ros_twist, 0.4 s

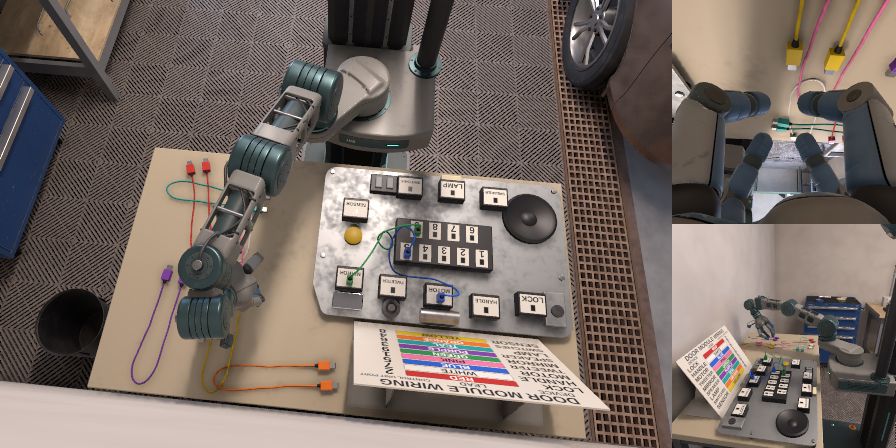R 576 -217 110, -52 -3 -85, -54 -76 36, 42, tips 0 -31 158, 31 0 157, 0 30 157, -30 0 158. Base. Camera 830 6 1074, -38 -3 -93, -11 99 1

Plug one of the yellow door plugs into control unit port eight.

twist: {linear: {x: 0.008, y: -0.015, z: -0.082}, angular: {x: -0.12, y: 0.09, z: -0.19}}
gripper: {position: 0.042}
thumb: {thumb_x: 0.000, thumb_y: 0.000, thumb_z: 0.000}
index: {index_x: 0.000, index_y: 0.000, index_z: 0.000}
middle: {middle_x: 0.000, middle_y: 0.000, middle_z: 0.000}
ring: {ring_x: 0.000, ring_y: 0.000, ring_z: 0.000}
cmd_vel: {linear: {x: 0.000, y: 0.000}, angular: {z: 0.000}}
